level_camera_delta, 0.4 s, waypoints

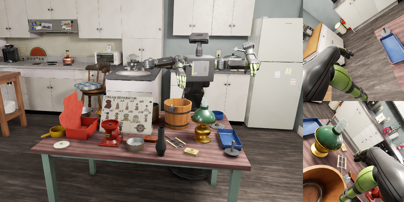R 231 399 1678, -10 99 -13, 19 -11 -97, 96, tips 15 -12 123, 21 106 124, 4 106 125, -13 107 122, -28 104 102. L 733 295 1655, 0 100 0, -6 0 100, 96, tips 15 12 123, 23 -106 124, 6 -106 125, -10 -40 66, -21 -39 60. Base. Camera 748, 0 30 95, 100 -1 0

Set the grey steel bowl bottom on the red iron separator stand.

R505504525516514487500t500500500 L500500500t500500500i499500500m500500500r500500501l500500500
